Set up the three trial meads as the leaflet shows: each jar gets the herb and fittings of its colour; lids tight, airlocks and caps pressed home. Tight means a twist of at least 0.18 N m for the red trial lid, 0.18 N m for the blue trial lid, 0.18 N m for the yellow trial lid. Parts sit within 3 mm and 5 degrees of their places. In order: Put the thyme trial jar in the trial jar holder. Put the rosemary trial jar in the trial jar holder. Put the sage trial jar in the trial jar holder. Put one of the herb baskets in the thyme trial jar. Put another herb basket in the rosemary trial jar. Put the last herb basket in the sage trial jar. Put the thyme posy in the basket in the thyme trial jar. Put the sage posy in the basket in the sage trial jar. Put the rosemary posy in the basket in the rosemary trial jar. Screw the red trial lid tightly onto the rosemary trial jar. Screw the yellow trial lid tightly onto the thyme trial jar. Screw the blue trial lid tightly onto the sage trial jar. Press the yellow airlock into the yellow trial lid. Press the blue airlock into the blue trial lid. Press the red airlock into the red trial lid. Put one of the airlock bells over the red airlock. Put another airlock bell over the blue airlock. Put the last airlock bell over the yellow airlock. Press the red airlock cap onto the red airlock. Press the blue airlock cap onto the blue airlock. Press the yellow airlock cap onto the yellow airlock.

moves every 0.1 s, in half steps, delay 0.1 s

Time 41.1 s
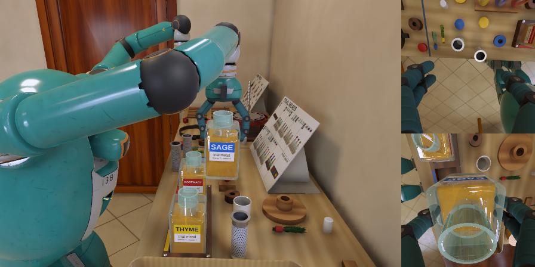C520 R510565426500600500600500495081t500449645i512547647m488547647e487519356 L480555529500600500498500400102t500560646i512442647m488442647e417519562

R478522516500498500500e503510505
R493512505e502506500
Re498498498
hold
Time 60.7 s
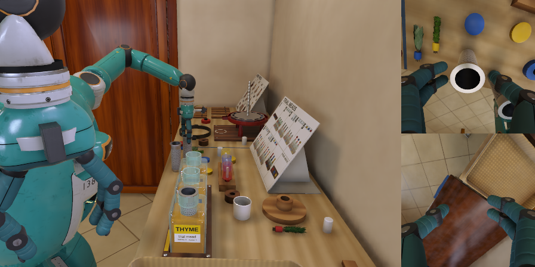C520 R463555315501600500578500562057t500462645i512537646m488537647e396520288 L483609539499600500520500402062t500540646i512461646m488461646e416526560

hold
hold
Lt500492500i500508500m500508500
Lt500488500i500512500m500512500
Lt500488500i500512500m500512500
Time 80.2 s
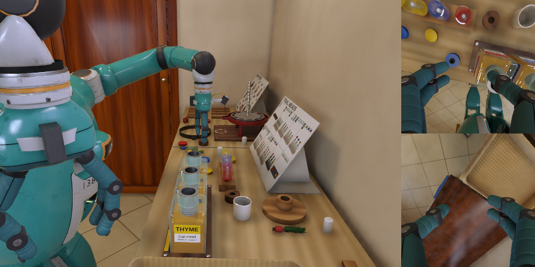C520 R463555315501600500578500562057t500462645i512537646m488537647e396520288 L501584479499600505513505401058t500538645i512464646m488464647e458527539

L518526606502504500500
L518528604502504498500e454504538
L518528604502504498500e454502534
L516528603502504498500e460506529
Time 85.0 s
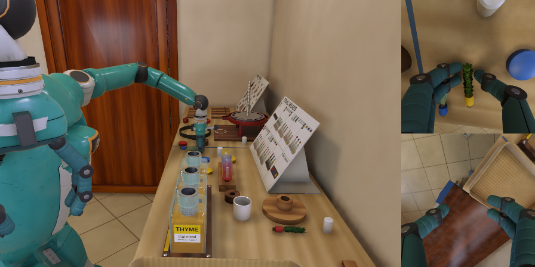C520 R451555324501600500578500562057t500462645i512537646m488537647e385520297 L497633559500600508500508400018t500518646i512483647m488483647e430544563

L500500502t500471483i500522489m500523489
L498476500501500496500t500470484i500523490m500524489
L498448491500500492500i500524490
L498434461499498485500t500473485m500525488
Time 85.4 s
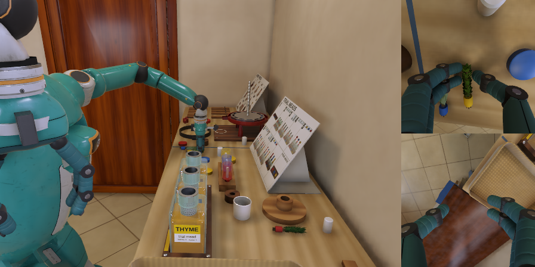C520 R452555325501600500578500562057t500462645i512537646m488537647e385520297 L497630559502600509501509400014t500514644i512483646m488483646e427541564

L496434428500498480500i500525488
L493438411499498475500
L492442407499498475500
L492448409498498477500
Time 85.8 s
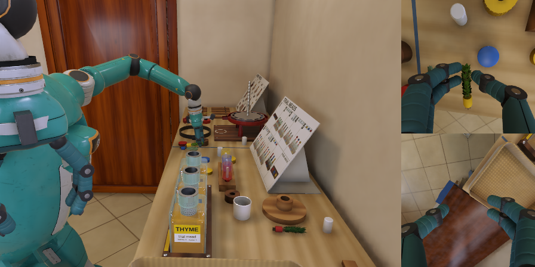C520 R451555324501600500578500562057t500462645i512537646m488537647e385520297 L496618546515598509503508400013t500513643i512483647m488483647e422535566

L494446407498498477500
L495448405498498477500e505484497
L495448405499498475500e511486494
L492450407499498475500t500475487i500526488e523496488
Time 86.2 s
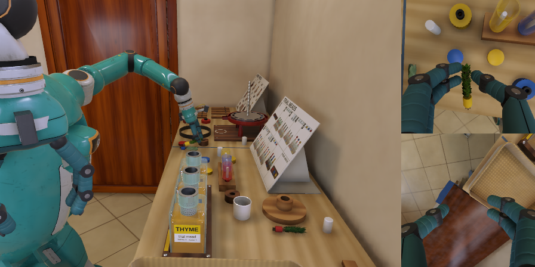C520 R451555324501600500578500562057t500462645i512537646m488537647e385520297 L495606526533594509506507400013t500513643i512483647m488483647e421531566

L492450407498498477500e534498484
L494450407498498477500e545500478
L495450405499498475500e557502471
L495452405501498476500e569504461
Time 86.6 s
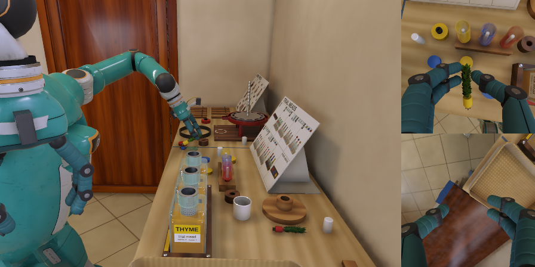C520 R451555324501600500578500562057t500462645i512537646m488537647e385520297 L494593503551585509509505400013t500513643i512483647m488483647e431531561

L495450403501498476500e580504449
L495450405501498476500e584502437
L492454407500498478500e584498425
L495450405501500476500e581492410
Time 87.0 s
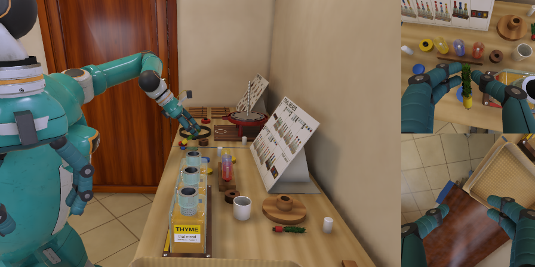C520 R451555324500600500578500562057t500462645i512537646m488537647e385520297 L493584484565576510511504401013t500513643i512483647m488483647e444531551

L495450403501500476500e578490397
L495456405501498476500e568474387
L493456403501498476500t500476487i500526487m500527487e552444376
L493454403501498476500e530420371
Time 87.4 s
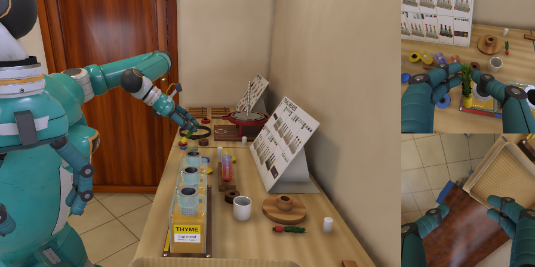C520 R452555325500600500578500562057t500462645i512537646m488537647e385520297 L493571461579561511512502401013t500513643i512483647m488483647e463524523

L495456403503498476500e511410365
L495458403503500476500e493412364
L495460405503500476500e477418371
L493460403501500476500e459422367
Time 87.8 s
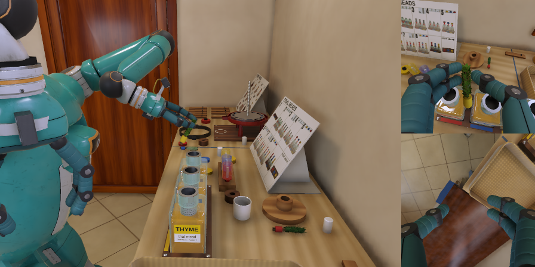C520 R451555324500600500578500562057t500462645i512537646m488537647e385520297 L492562442587547512513501401013t500513643i512483646m488483647e464510500

L494462399503500476500e446430365
L494470397503500476500e433446364
L496476397503500476500e434468372
L495502401502498478500e457514381
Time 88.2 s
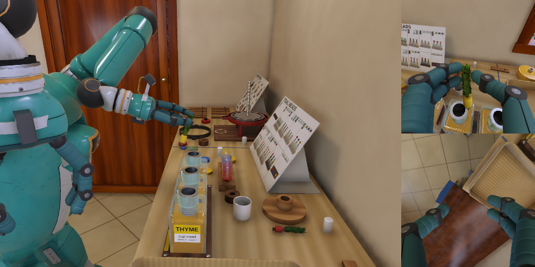C520 R451555324501600500578500562057t500462645i512537646m488537647e385519297 L491553420595529514514500401013t500513643i512483646m488483647e452495471

L494520407501500476500e465538389
L496564438503500476500e468554396
L498590471505500476500e474568407
L500584492502502480500t500476488e472560425
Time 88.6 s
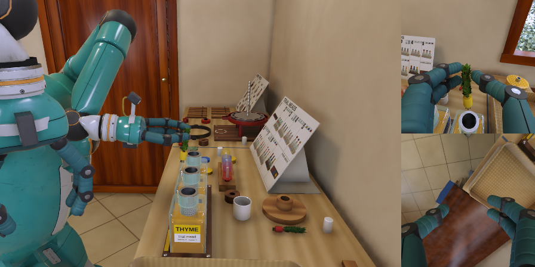C520 R451555324501600500578500562057t500462645i512537646m488537647e385520297 L490561400598509516516500401013t500513643i512483646m488483647e442505441

L500570500501502486500e476550446
L500538502502500492500
hold
L500502500
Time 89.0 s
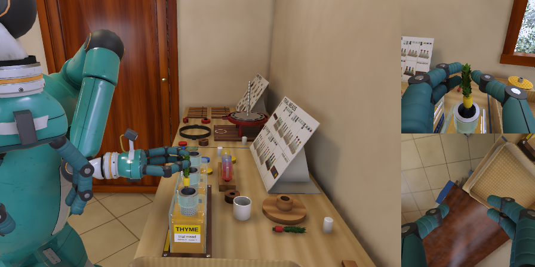C520 R451555324501600500578500562057t500462645i512537646m488537647e385520297 L490573400599499515515500401013t500513643i512483646m488483647e439513433

hold
L502502498
L507510497505500503500
L513522496513500505500
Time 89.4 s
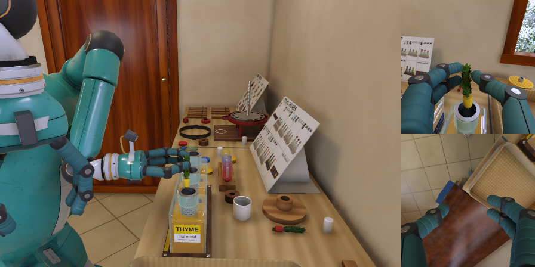C520 R451555324501600500578500562057t500462645i512537646m488537647e385520297 L491573400599500515515501401013t500513643i512483646m488483647e439513433

L511542496511500504500
L502556498
L498550500
L500534500t500477488i500527486m500527486
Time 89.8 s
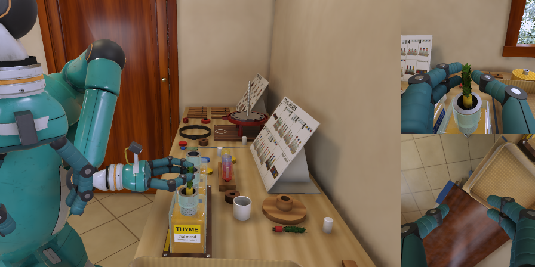C520 R451555324501600500578500562057t500462645i512537646m488537647e385520297 L492581399599501515515507401013t500513643i512483646m488483647e440519431

L500522500
L500514500
hold
hold
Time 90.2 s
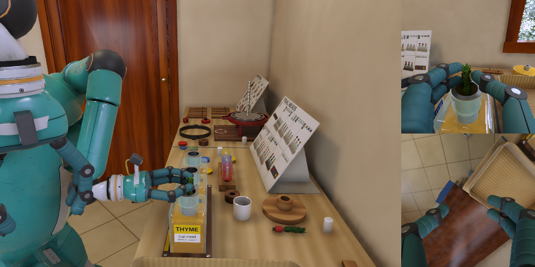C520 R451555324501600500578500562057t500462645i512537646m488537647e385520297 L492587399599501515515507401013t500513643i512483646m488483647e440524430

hold
Lt500488495i500514494m500515494
Lt500500501i500501500m500501500
Lt500501500i500499500m500499500
Lt500502500i500497500m500497500
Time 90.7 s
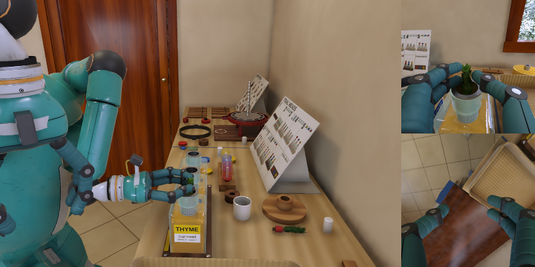C520 R451555324501600500578500562057t500462645i512537646m488537647e385520297 L492587399599501515515507401015t500515644i512483646m488483647e440524430

Lt500502499i500497500m500496500
Lt500506500i500495500m500495500
Lt500507501
Lt500506501
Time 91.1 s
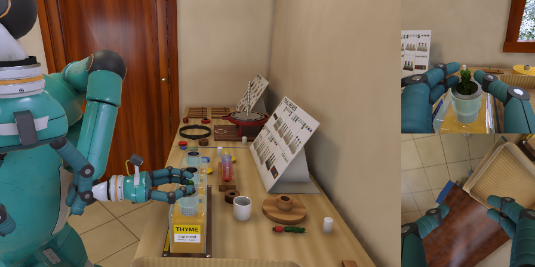C520 R451555324501600500578500562057t500462645i512537646m488537647e385520297 L492587399599501515515507401022t500518644i512479647m488478647e440524430

Lt500504501
hold
L500484500496500501500
L500458500487500504500t500501500
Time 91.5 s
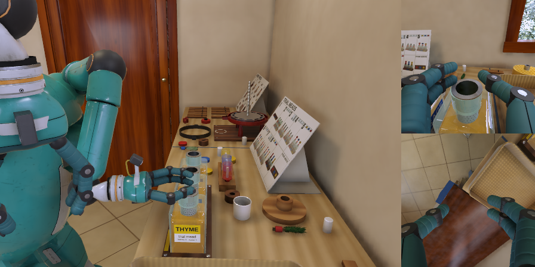C520 R451555324501600500578500562057t500462645i512537646m488537647e385520297 L492587399599501515515507401031t500524645i512476647m488476647e440524430

L501430506485500511500
L502408519490502520500
L503414546495504525500
L505448578496504528500
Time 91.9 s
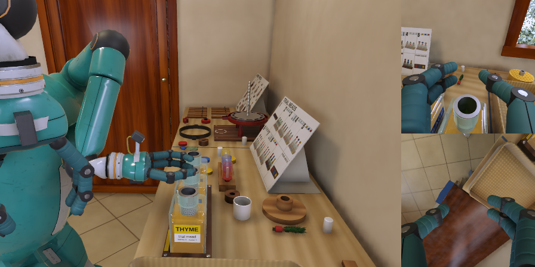C520 R451555324501600500578500562057t500462645i512537646m488537647e385520297 L492573401598511514514500401032t500525645i512476647m488476647e442509439

L506482601496502530500
L508502610496502530500e527450618
L509514608498502530500e521460618
L507518607498502530500e518474624
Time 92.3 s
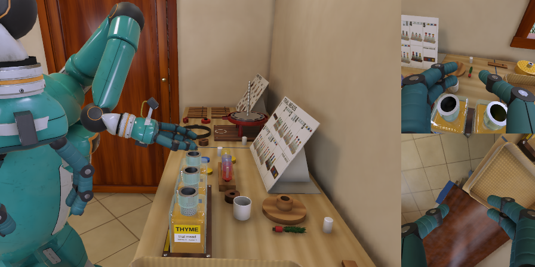C520 R452555324501600500578500562057t500462645i512537646m488537647e385520297 L494569424593535510511500401032t500525645i512476647m488476647e449491470

L507520607496502528500e512482631
L509526608498502530500e505492636
L509524606498502530500e492496639
L507526606498502530500e481504637
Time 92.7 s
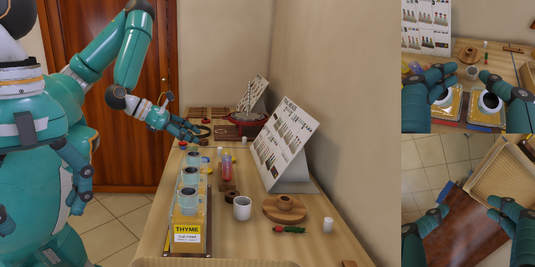C520 R451555324501600500578500562057t500462645i512537646m488537647e385520297 L495573445584553508509500400032t500525645i512476647m488476647e451489492

L507530606498502530500e472514637
L508526602496502528500e466530640
L509532606498504530500e459548641
L509532606498504530500e451560633
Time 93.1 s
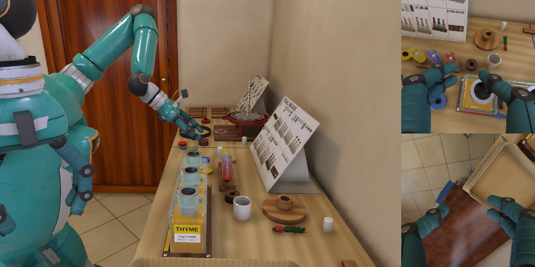C520 R451555324501600500578500562057t500462645i512537646m488537647e385520297 L496581470569573504507500400032t500525645i512476647m488476647e443495530

L509532606498502528500e445554609
L510532604500502529500e445552591
L510530602500504529500e448552575
L510538604500504531500e457552561
